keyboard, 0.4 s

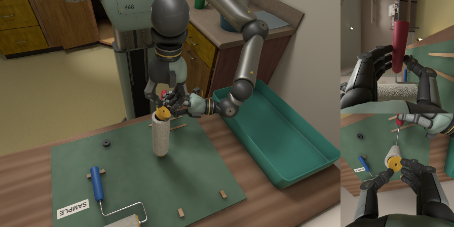R 1 396 404, -2 100 0, 98 2 21, 15, tips 0 -17 145, 23 16 147, 0 16 147, -23 15 146. L 2 550 546, -99 4 9, 4 100 -1, 21, tips 0 22 144, 23 -17 146, 0 -17 146, -23 -17 146. Base. Camera 677, 2 74 67, 100 -3 0

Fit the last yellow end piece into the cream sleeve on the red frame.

R> d4 f9 w5 L> x15
